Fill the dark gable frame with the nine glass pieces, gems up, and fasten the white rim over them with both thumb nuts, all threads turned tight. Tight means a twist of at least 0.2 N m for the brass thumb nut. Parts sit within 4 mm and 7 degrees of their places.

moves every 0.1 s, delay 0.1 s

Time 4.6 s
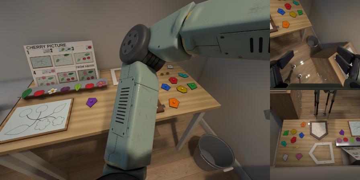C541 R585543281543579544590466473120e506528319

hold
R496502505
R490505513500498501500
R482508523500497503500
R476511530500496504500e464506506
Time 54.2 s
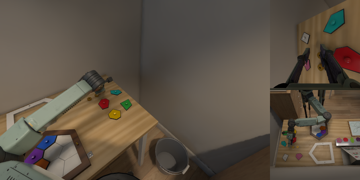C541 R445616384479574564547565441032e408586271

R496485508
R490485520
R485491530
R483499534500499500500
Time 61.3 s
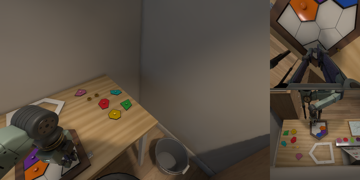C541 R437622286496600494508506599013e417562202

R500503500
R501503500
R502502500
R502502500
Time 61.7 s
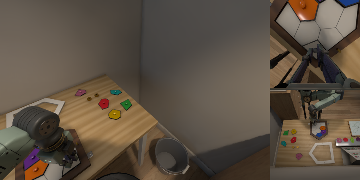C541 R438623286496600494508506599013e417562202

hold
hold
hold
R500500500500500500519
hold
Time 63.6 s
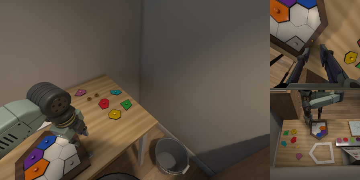C541 R446611306494599510525492597032e412557216

R522500558514515504500e489505547
R521500557514515505500e492503544
R521499558514515506500e495502546
R522499558515515507500
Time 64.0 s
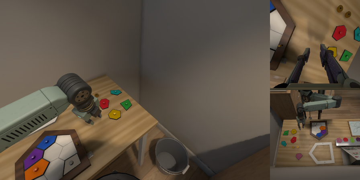C541 R454611330492595529545478586032e407558236

R521500557514515507500
R522500557514514508500
R522500558514513508500
R521500556513512508500
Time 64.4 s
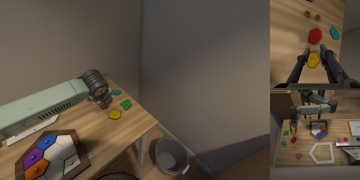C541 R463611353490587548564469570032e407558256

R520501554511511508500
R518504549510509507500
R513510536508506505500
R508515522505504503500
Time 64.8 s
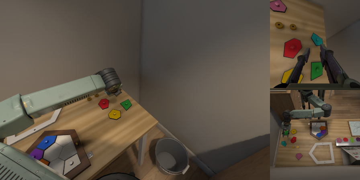C541 R471612375489578561576467556032e411559274

R503513510503502502500
R501509504
R500505500
hold
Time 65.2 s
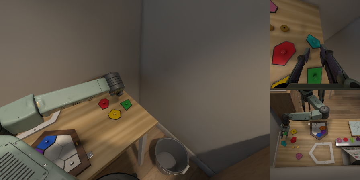C541 R473616379489576564579467553032e412563280

hold
hold
R498500506495502501500
R496501512490503501500
R495501516484505501500
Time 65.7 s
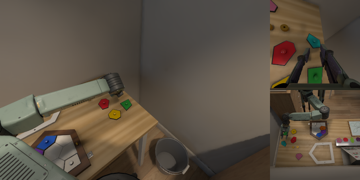C541 R472617379489577562579469553032e413562280

R494501517480506500500
R493500518476507500500
R493502518475508499500
R494505518475509498500
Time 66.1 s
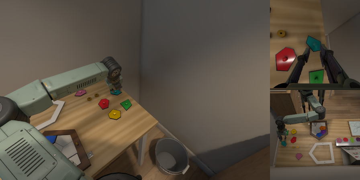C541 R470617387493591540584484552032e419559291

R495509517475509498500
R497514511480507498500
R498517506485505498500
R498516503492503499500
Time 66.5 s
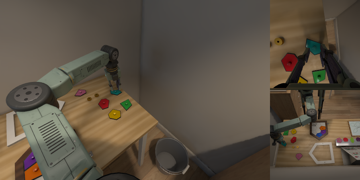C541 R468621393499600507589498545032e430562306

R499513501498501500475
R499507500
R500502500
hold
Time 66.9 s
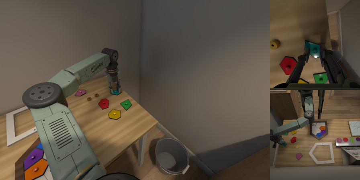C541 R467626394500600500590500543028e433565310

R500500500500500500500
hold
hold
hold
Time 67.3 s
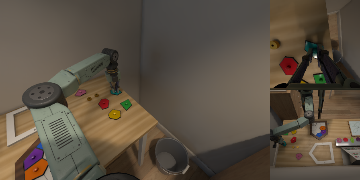C541 R467626394500600500590500543013e433565310

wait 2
R500489500
R499477498
R492469487
R484471473500501500500
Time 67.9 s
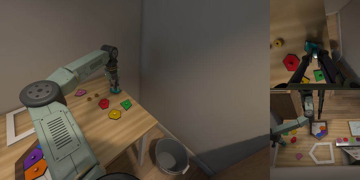C541 R467620393500600500590500543013e433563309

R477480461
R473491454499501500500
R471498451499501500500
R470500449499502500500
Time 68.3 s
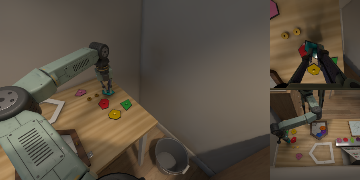C541 R457613376499600501591500541013e423557296

R470500449
R470500448499502499500
R470500449e481505447
R471501450498501500500
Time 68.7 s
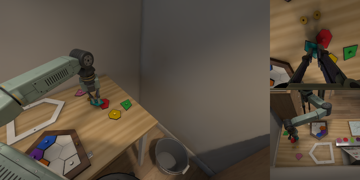C541 R445613355500600502592499539013e412556274

R470501450499502500500
R470501449499502500500
R470500449
R470500449499501500500
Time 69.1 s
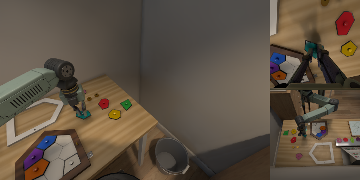C541 R433613335500600501593500537013e407558251

R470501449499502500500
R472504451
R478511461
R485518473
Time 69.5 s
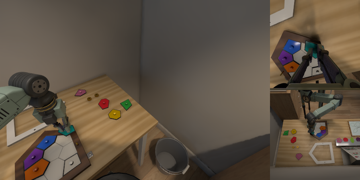C541 R421614314500600501593500536013e408560227

R492520486499501500500
R496517495
R499508500
hold
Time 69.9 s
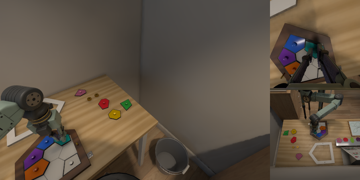C541 R418621309500600500594500535013e409564219

R501500500
hold
hold
hold
R499501500501499500500
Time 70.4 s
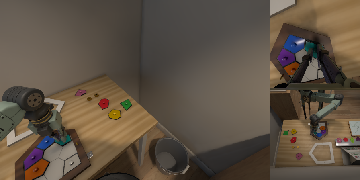C541 R418622309500600500594500535013e409565219

R499503500
R500504500
R500503501
R499503502
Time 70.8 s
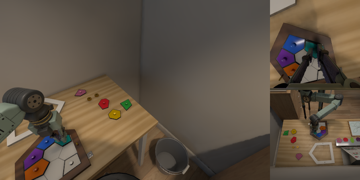C541 R418623309500600501594500535013e409565219

R499502503500499500500
R499501503
hold
hold
